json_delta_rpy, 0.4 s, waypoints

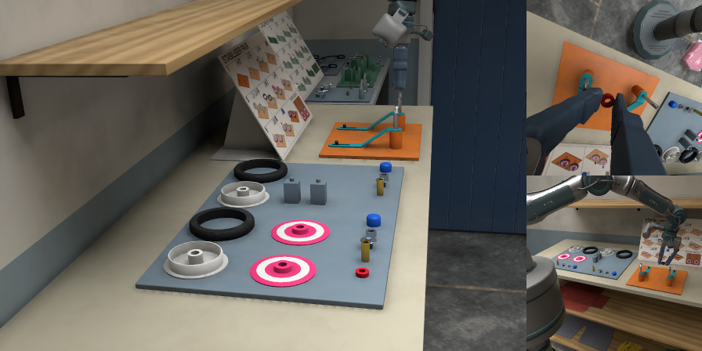R 264 -638 145, 8 22 -97, 29 93 23, 20. Base. Camera 818 1022 536, -10 -93 -34, -99 13 -5

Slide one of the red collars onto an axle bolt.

{"arm": {"position": {"x": -13.0, "y": -33.0, "z": -9.9}, "rotation": {"roll": -0.5, "pitch": 0.1, "yaw": -2.9}, "grip": 0.18}, "base": {"forward": 0.4, "left": 0.7, "turn_left": 0.0}}
